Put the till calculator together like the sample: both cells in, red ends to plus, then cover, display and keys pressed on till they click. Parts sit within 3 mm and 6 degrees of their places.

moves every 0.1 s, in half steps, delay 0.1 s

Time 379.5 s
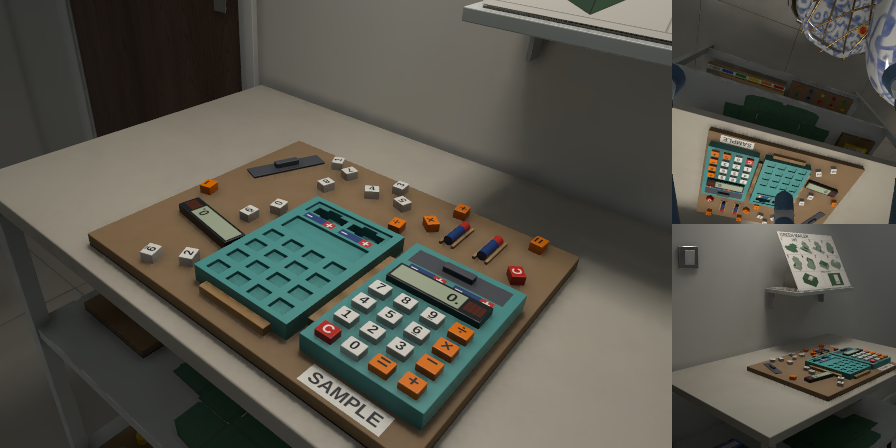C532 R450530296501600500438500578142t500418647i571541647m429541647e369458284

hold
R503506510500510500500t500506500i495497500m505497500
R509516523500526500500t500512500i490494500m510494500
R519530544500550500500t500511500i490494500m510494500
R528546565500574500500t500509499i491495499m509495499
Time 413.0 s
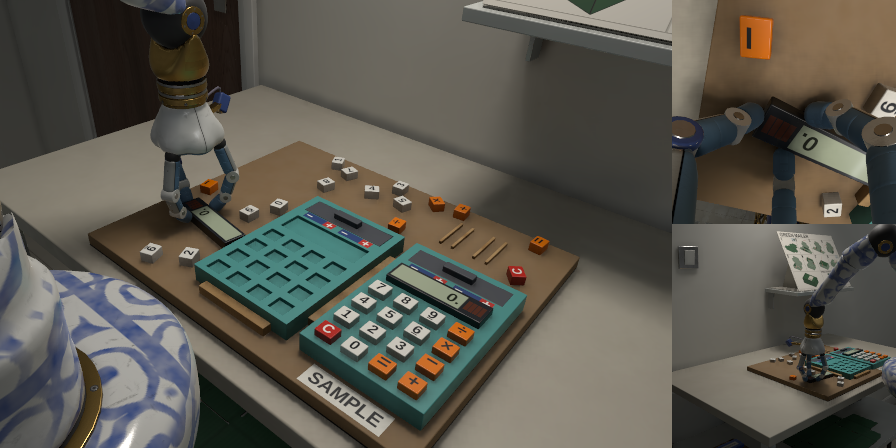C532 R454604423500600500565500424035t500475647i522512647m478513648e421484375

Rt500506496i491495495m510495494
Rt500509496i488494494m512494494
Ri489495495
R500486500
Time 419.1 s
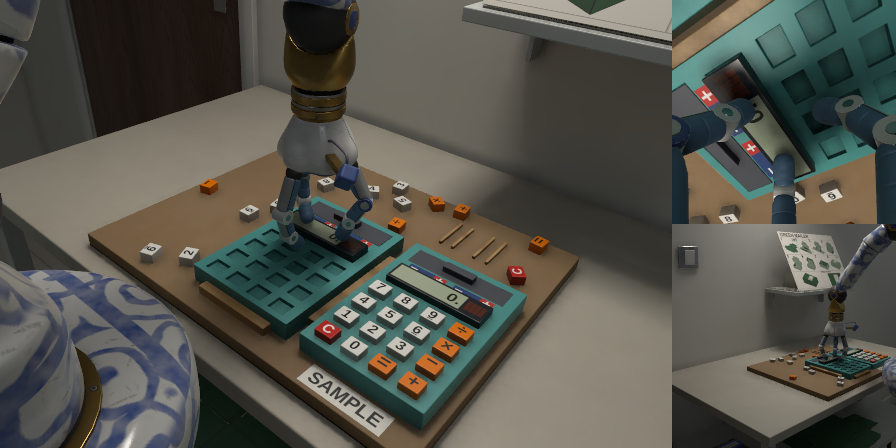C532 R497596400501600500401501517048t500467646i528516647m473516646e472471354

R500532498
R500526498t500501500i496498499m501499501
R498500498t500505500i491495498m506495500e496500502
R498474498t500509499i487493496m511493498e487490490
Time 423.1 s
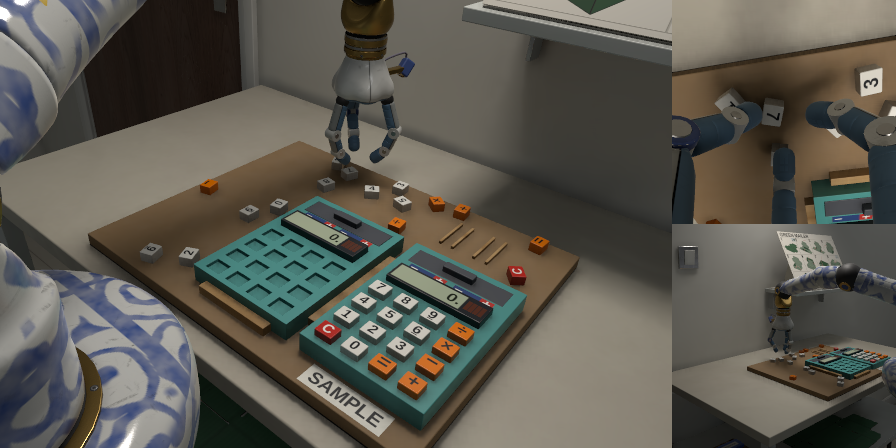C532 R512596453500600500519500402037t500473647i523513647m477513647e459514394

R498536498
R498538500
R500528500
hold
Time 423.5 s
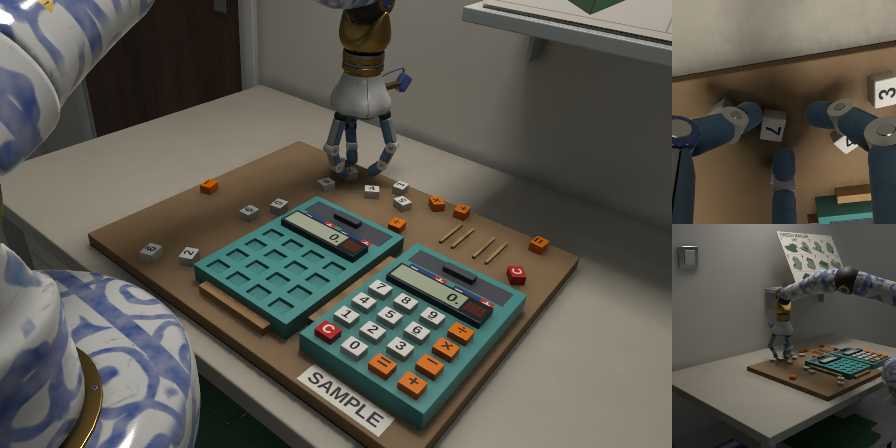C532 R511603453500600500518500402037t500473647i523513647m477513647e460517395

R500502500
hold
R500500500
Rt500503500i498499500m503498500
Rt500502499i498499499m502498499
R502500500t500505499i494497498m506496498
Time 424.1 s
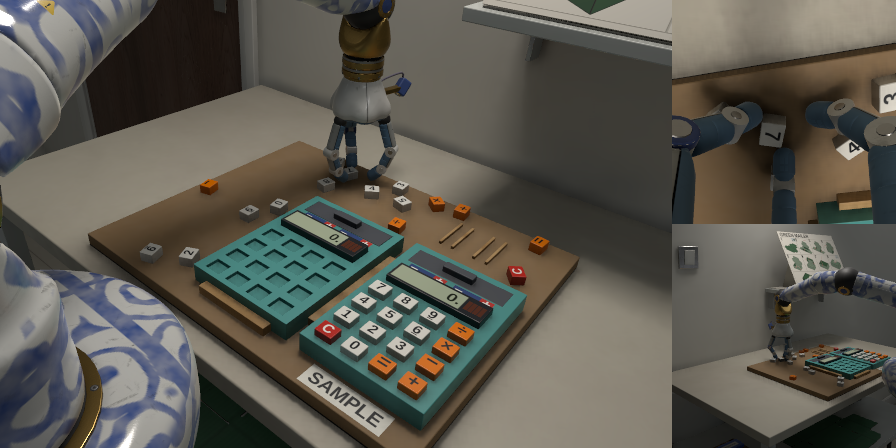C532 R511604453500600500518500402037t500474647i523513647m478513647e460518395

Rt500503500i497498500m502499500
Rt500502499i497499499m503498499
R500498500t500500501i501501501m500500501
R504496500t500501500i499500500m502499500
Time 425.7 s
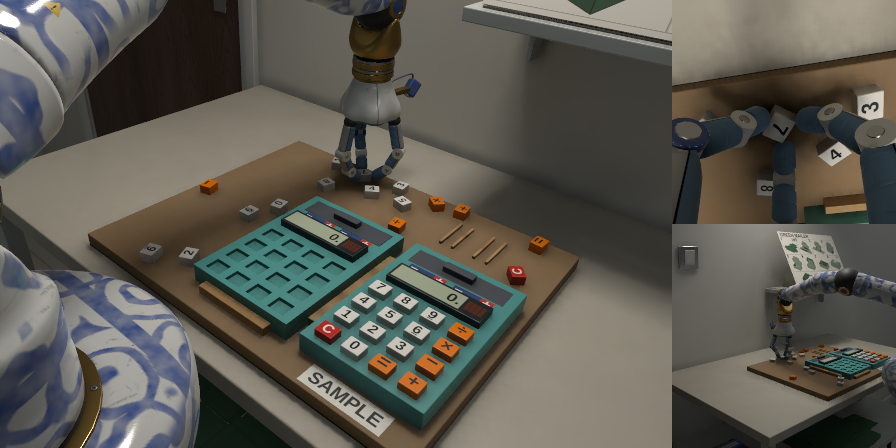C532 R515603452500600500519500402023t500480646i517509645m484510646e462518394

R500498500t500497500m498501500
Ri502501500m498501500
Ri502501501m497502501
Ri502502501
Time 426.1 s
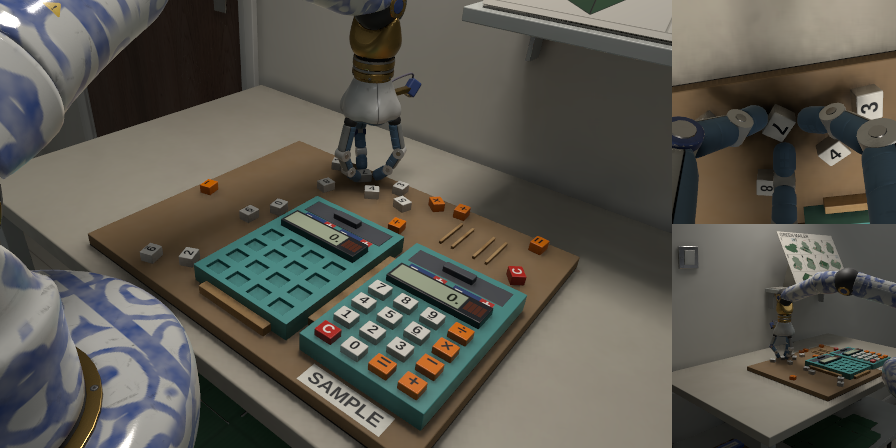C532 R515603452500600500518500402027t500477646i518510645m482511646e462518394

Rt500499500i502501501m497501500
Rt500499501i502501501
Rt500499501
R500500500
R498502502500498500500m500500501
R496502502500496500500
R496500500500494500500
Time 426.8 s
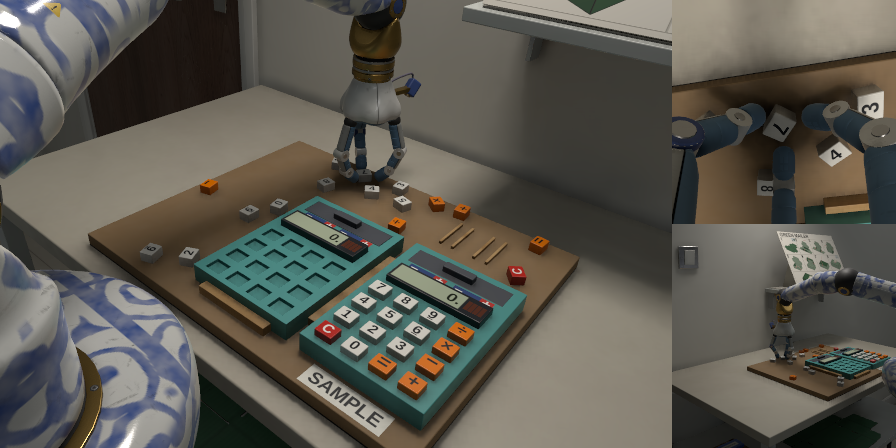C532 R515603452500600500519500402032t500476647i520512647m479512646e462519394

R498498498500494500500
R500498498500496500500
hold
hold
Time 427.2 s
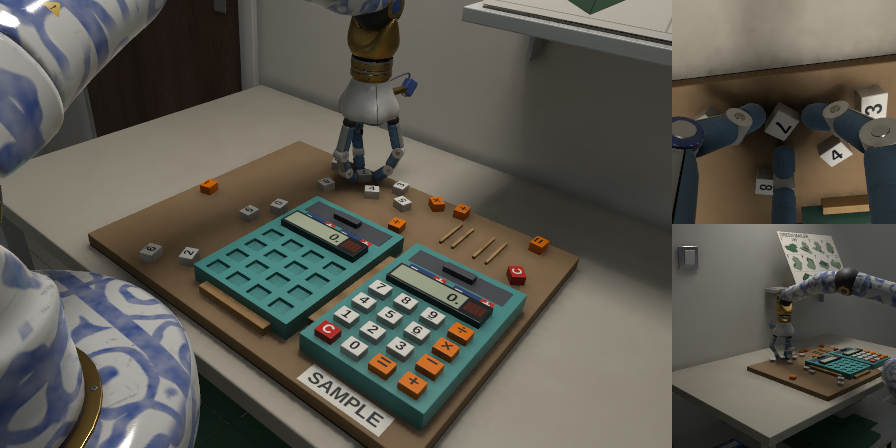C532 R515603452500600500523500403032t500476647i520512647m479512647e462518394

R500500500500502500500t500506500i496497500m505497500
R502500500500504500500
Rt500506500i495497500m505497500
R502500500t500506500i495498500m505497500
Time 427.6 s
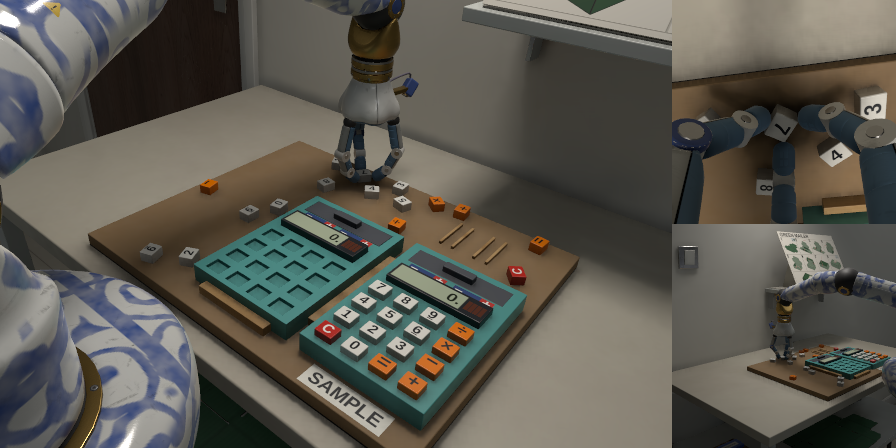C532 R515603452500600500521500402024t500481647i518510647m483510647e462518394

Rt500502499i498499499m502499499
Rt500504498i494497497m507496497
Rt500507496i491494495m510494494
R500496500m509495495
R500474500
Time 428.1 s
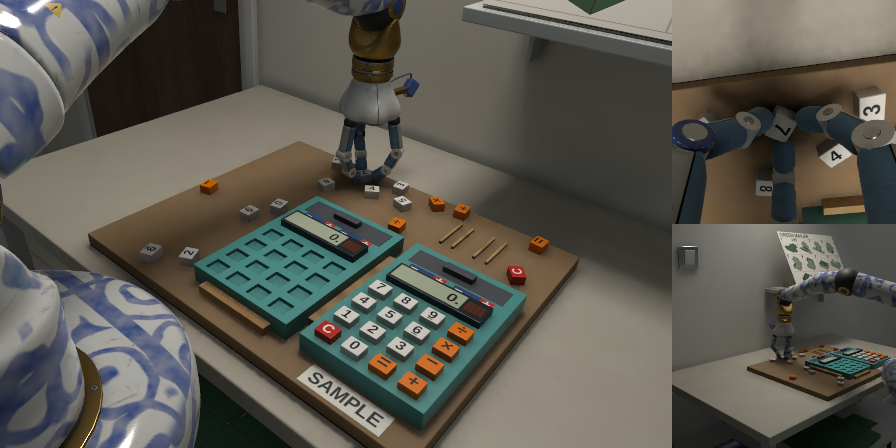C532 R515604452500600500521500402021t500482647i516509647m484509647e462518394

R498452498502498500500i491495496
R490448487502482500500
R482456470502462500500
R470474449502436500500
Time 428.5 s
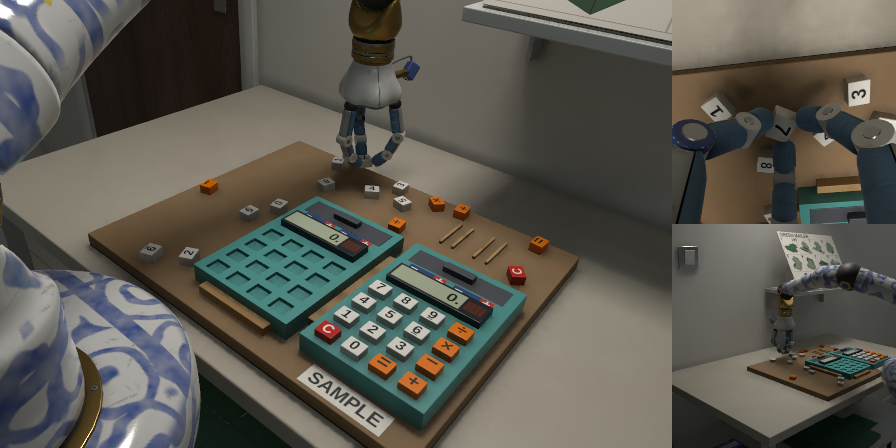C532 R515597452500600501523501403020t500483647i517509647m485509646e460512393

R458490433502412498500e454418469
R453498425504402498500e461416458
R451500423504400498500
R450500421502398496500
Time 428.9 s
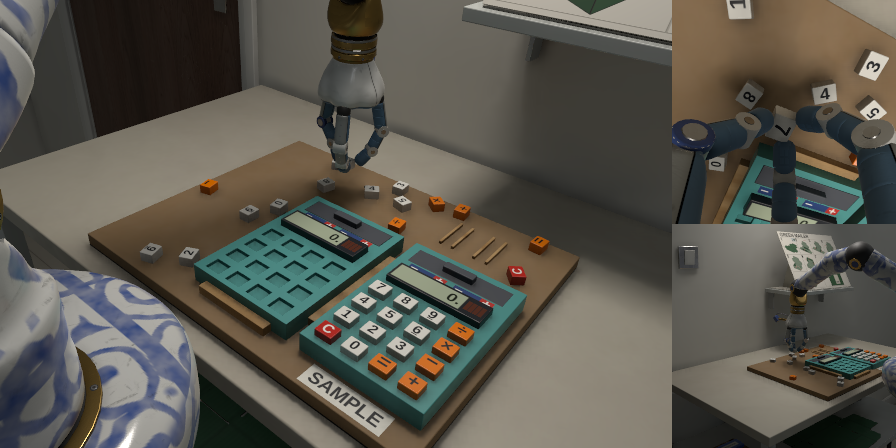C532 R506592438500600504576503436020t500483647i517509647m485509646e452494386

R450500421502398496500
R451500423503398496500
R451500423503400494500
R451498423503400492500
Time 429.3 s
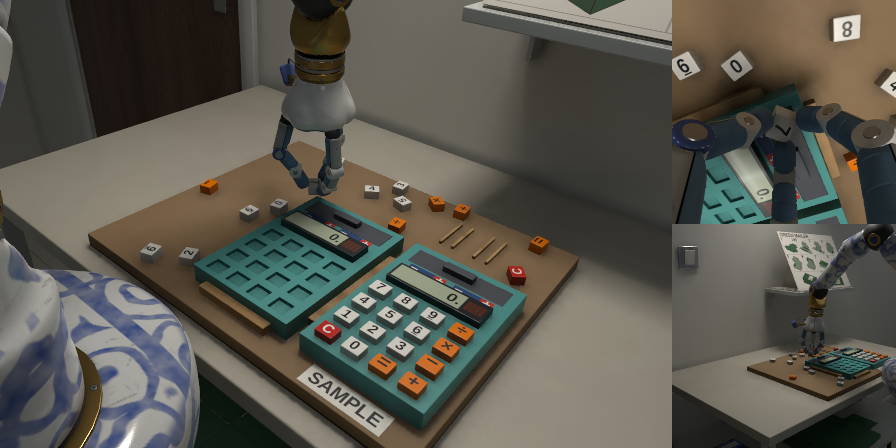C532 R495593421500600508600499507020t500483647i517509647m485509646e451478372

R453500427501404492500
R465504444501424494500
R477510462502450496500m507495496
R488516483500476498500
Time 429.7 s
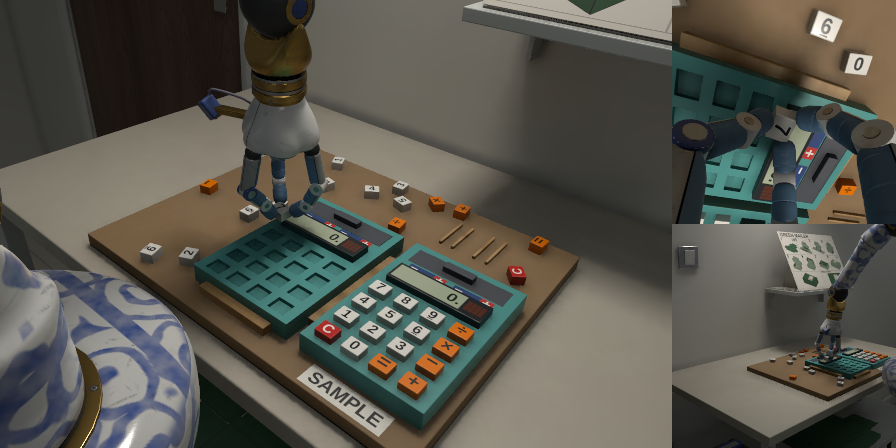C532 R485593406500599511573492568020t500483647i517509647m485509646e453468358

R495520495498492500500
R500514500
hold
hold
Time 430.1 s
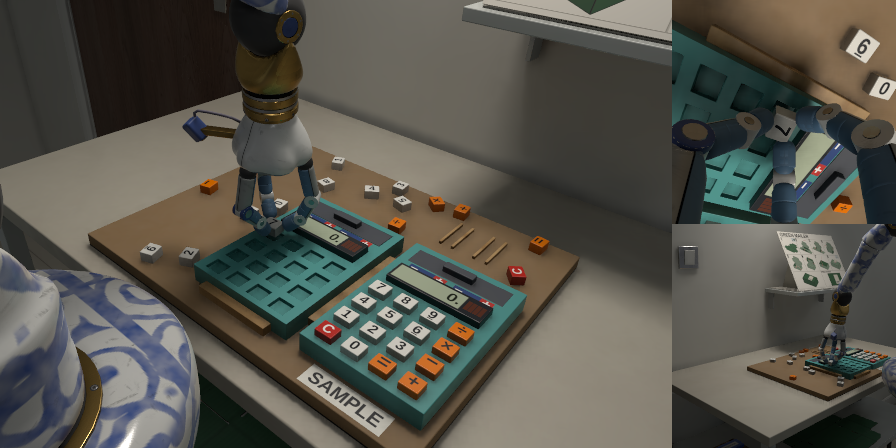C532 R484596404500599511564492576020t500483646i517509647m485509646e454468359

R500502500502512502500
R500504500505520505500
R500504500502514504500
R500504498
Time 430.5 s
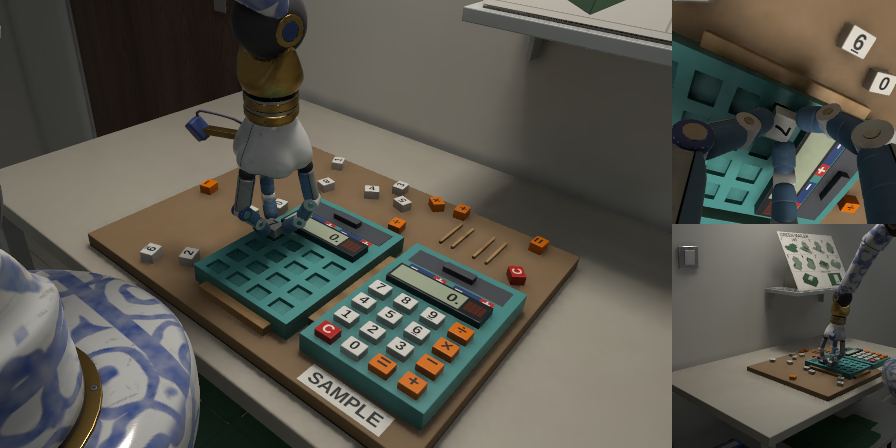C532 R484597404499599513570492571020t500483646i517509647m485509646e455468359

R500504498498500500500
R502502498494500501500
R502502502488500501500
R500504504484500500500i491495495m506495497
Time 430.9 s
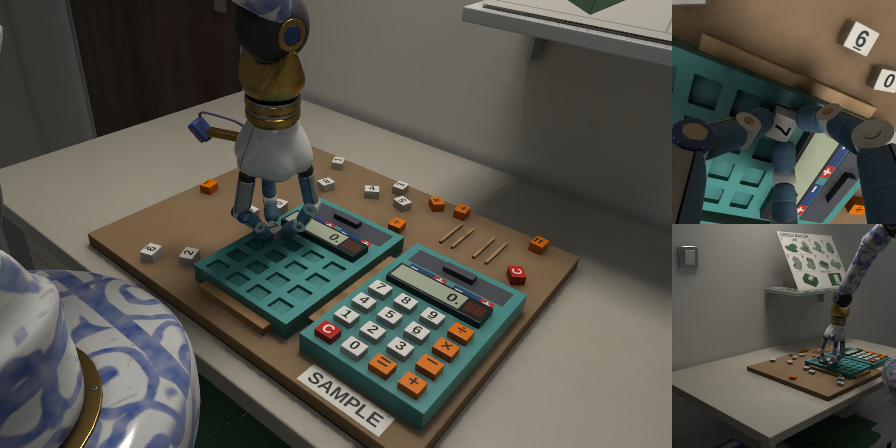C532 R484598403499599511572494570020t500483646i517509647m485509646e455469360

hold
hold
hold
R500500500t500503499i495498498m503498499
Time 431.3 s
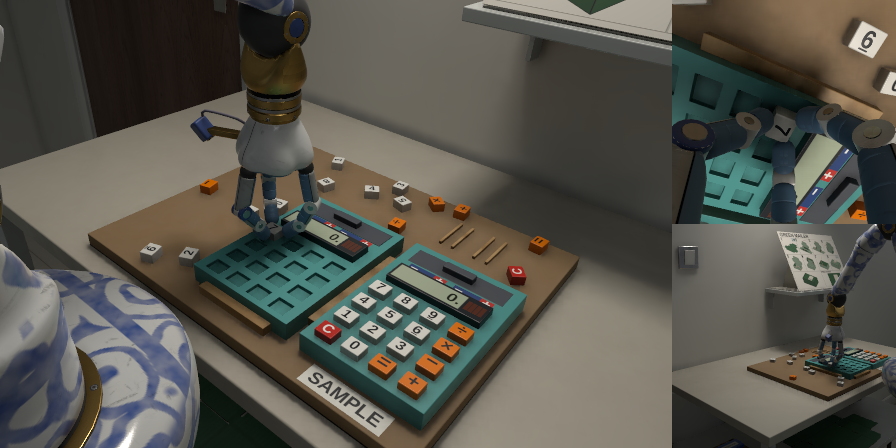C532 R484598404499600504572498570020t500483646i516509646m485509646e453471363

R500502500t500499500i500500501m500499500
Ri501500500m499500500
Rt500498500i501500500m499501500
R500498500t500498500i501501500m498501500
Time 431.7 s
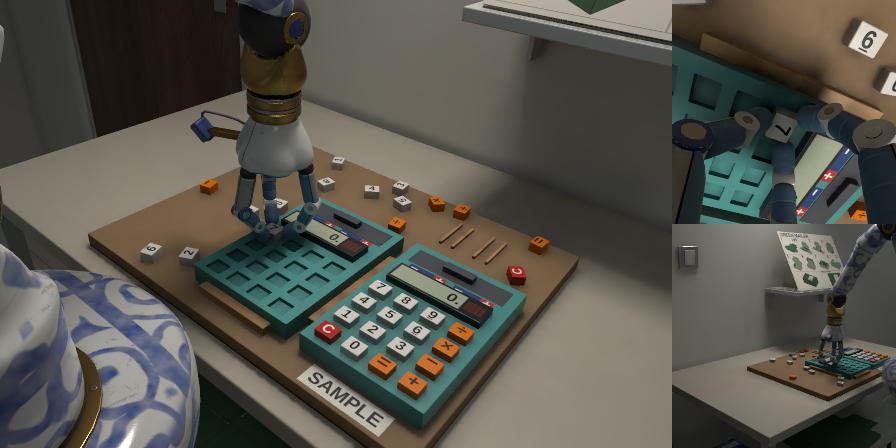C532 R484598404499600504572498570023t500481647i518510647m484509647e453471363

R500494500t500498500i502501500m498502500
R500484500t500498500
R502476496498500500500t500498500i501500500
R504482479496500498500
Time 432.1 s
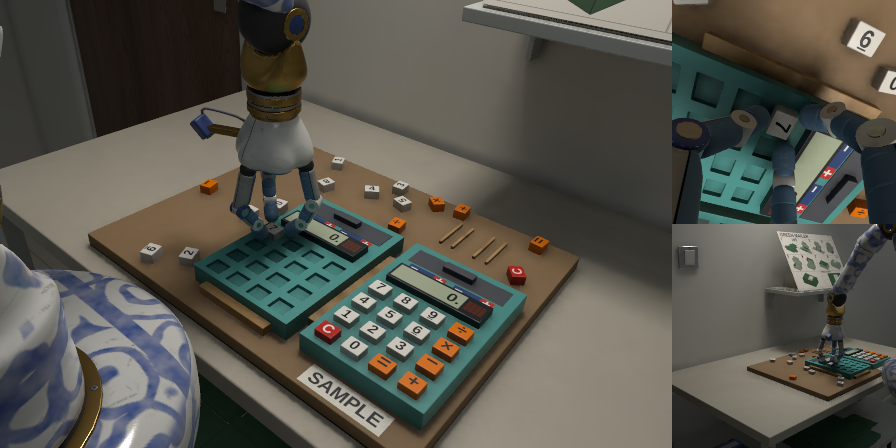C532 R484597404499600504572498570027t500479647i519511647m482511647e453470362

R504494465494500499500m499500500
R503508473i500501500
R501516490
R500522498
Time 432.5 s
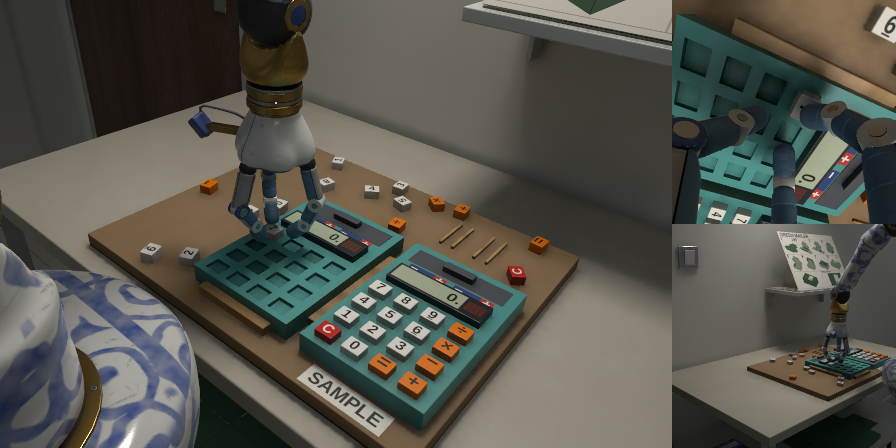C532 R485595398499600501572500570029t500478647i520511647m481511647e452469360

R500520498498500498500
R502496498
R502472496
R500472498
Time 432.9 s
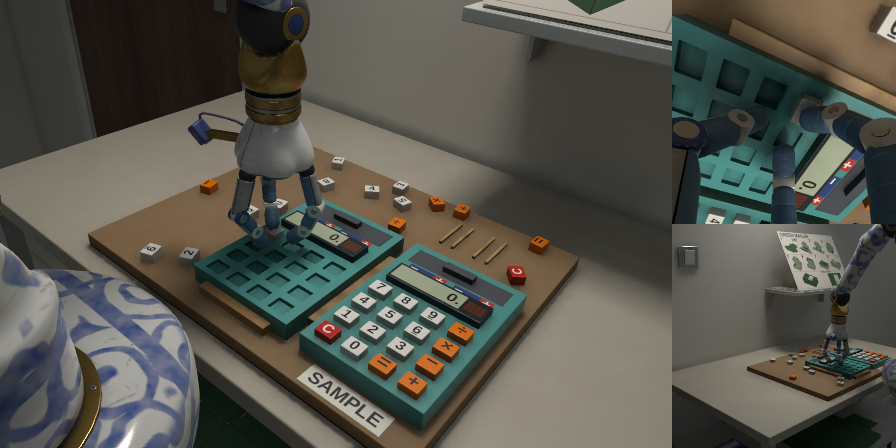C532 R485596398500600500571500570029t500478647i519511646m481511647e452469361

R500486500
hold
hold
R504498514500516500500e491508513
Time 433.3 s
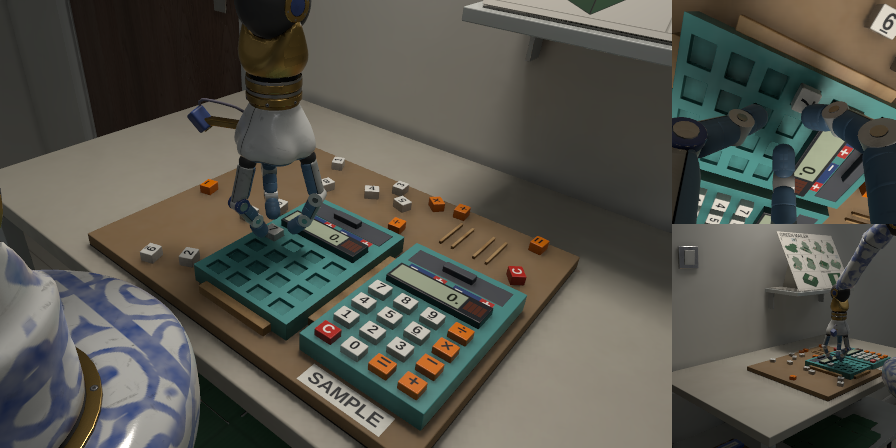C532 R485593398500600500571500570029t500478647i520512647m481511647e451468359

R510496533500536500500e489514525
R521498558500560500500e489526542
R529500575500582500500e487540556
R530500585502592500500e485548562
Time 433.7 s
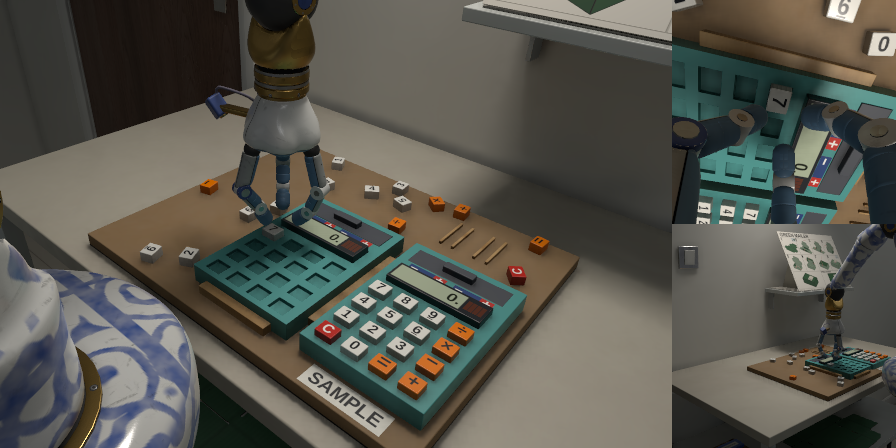C532 R487592405500600500587501549029t500478647i520512647m481511647e449471364

R529498587502594498500
R530500585502592498500
R530500585502592498500
R531500587502594498500
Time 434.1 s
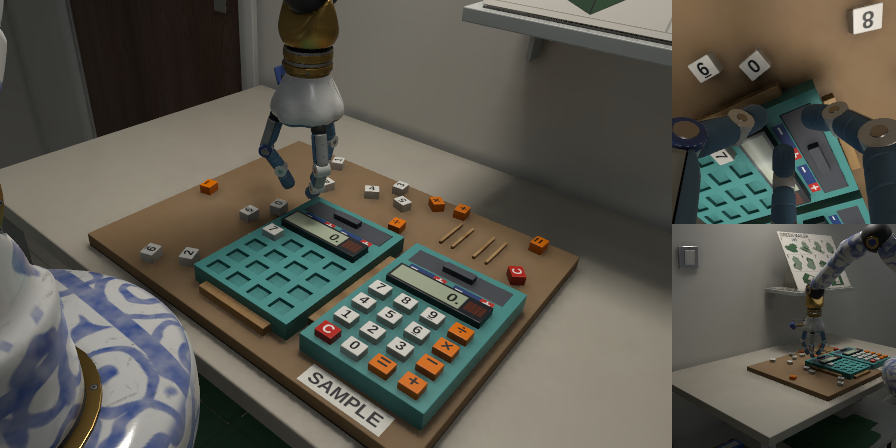C532 R494592424500600499598500481029t500478647i520512647m481511647e446483378

R528502583502590500500
R524514564502570500500
R517524540502546498500
R508518519504522498500
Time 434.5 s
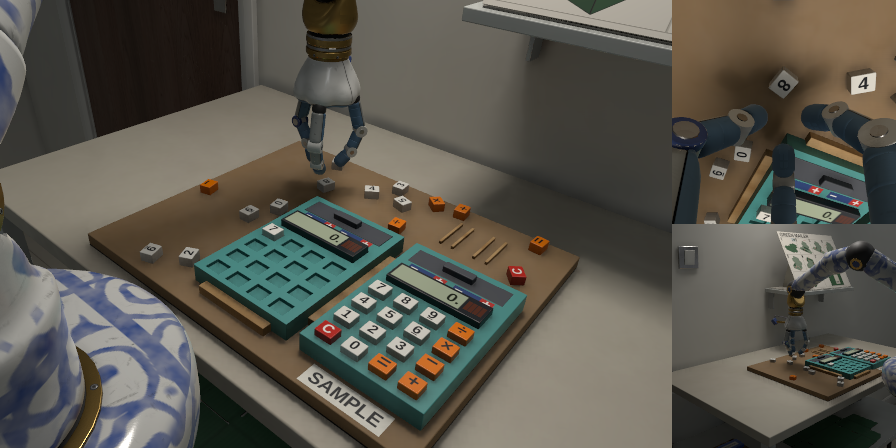C532 R499594441499600499568500426029t500478647i520512647m481511647e447498388

R503506506502506500500
hold
hold
R500518500502502500500
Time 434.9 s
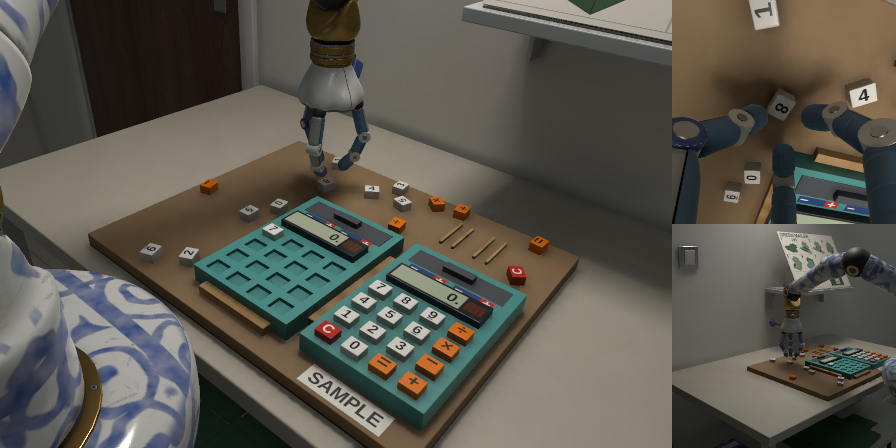C532 R500596444500600500560500420029t500478647i520512647m481511647e448501390

R502536500
R502536500
R500526500
hold
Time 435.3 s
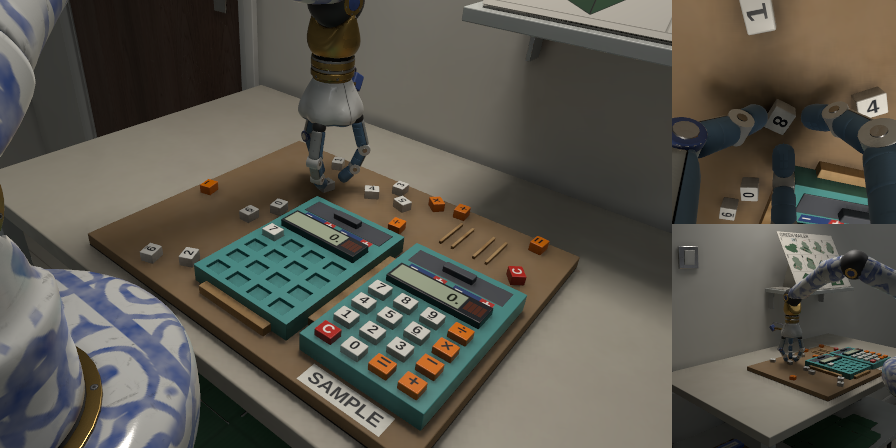C532 R500602444500600500559501419029t500478647i520512647m481511647e449504391

R500504500
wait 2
Rt500503500i497498500m503499500
Rt500506500i495497500m505498500
hold
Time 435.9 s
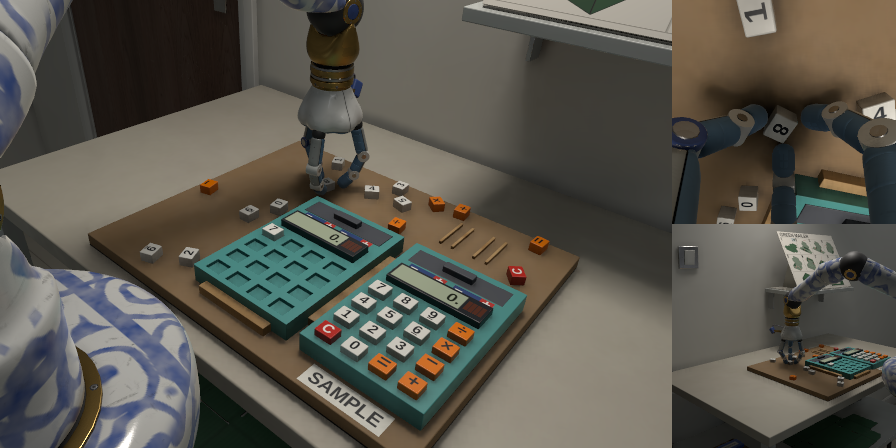C532 R500604444500600501559501419028t500478647i519511647m481511647e449505392

Rt500506500i495497500m505497500
Rt500503498i496498498m503498498
Rt500506497i492495496m507495496
R500496498t500507496i491494495m509494495
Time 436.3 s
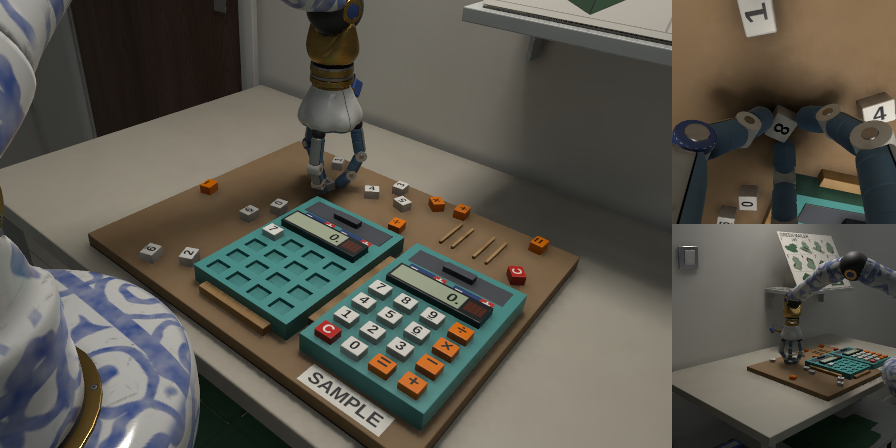C532 R500604444500600501559501419021t500482648i516510648m484510648e449504392

R500474498
R500452498500498500500i492495496
R496448486500484500500m508495496
R492458469502464500500
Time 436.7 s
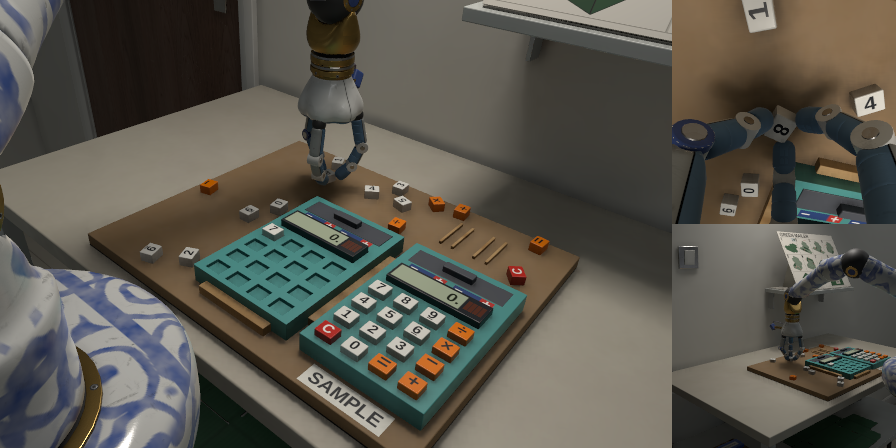C532 R500598443500600501560501420020t500482647i516509647m484509647e449501390

R487476443504438500500e488440463
R483490422504414500500
R482498414504404498500
R482500414503400496500
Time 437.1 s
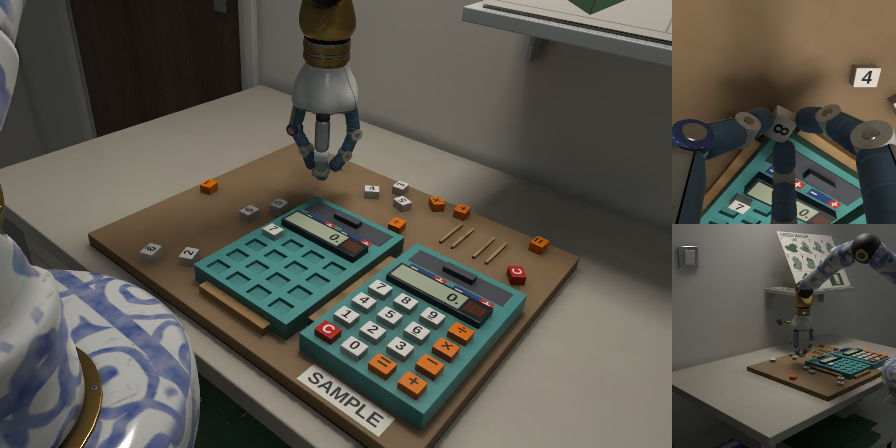C532 R498592432500600504589502453020t500482647i516509647m484509647e447488382

R480500414503400496500
R480500414503400494500
R479500412505400493500
R480500418503406494500
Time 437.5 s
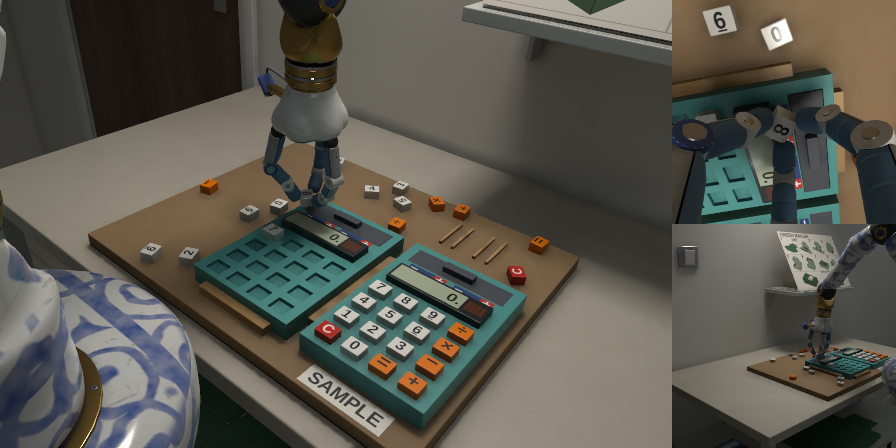C532 R494593413501600508596497527020t500482647i516509647m484509647e451474367

R486504435501426494500
R491510459502450496500
R496516480500476498500
R499520494
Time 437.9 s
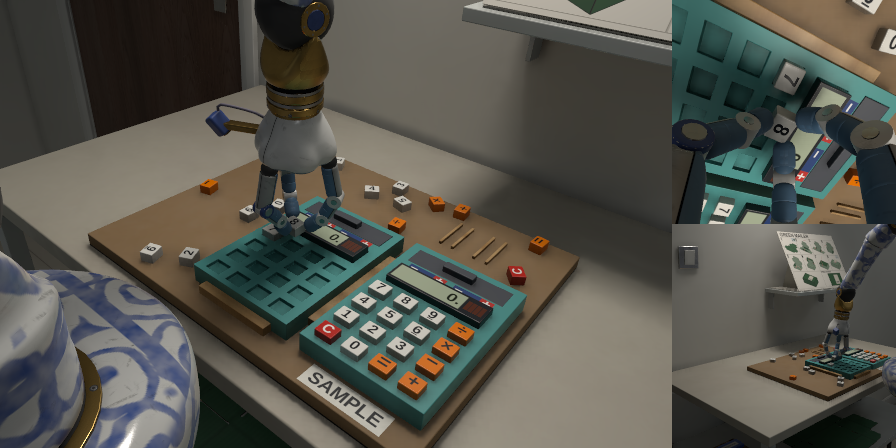C532 R490593399500599511567491574020t500482647i516509647m484509647e456467356

R500514500
hold
hold
R500502500
